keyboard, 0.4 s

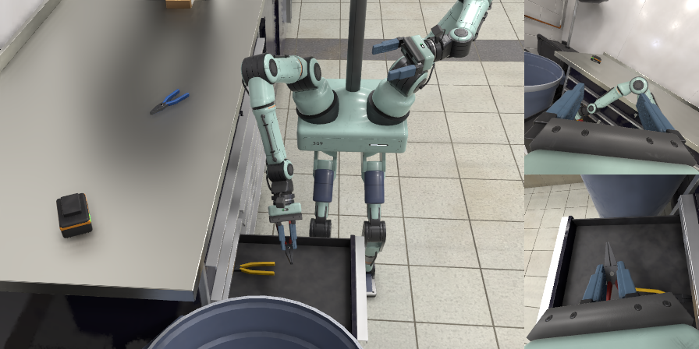R 20 1322 1282, 8 76 -64, -99 1 -11, 23. L 296 836 1489, -96 7 -28, -29 -26 92, 94. Camera 1489, -3 63 77, 100 4 0

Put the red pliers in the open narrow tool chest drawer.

R> d1 f88 w10 e11 x10
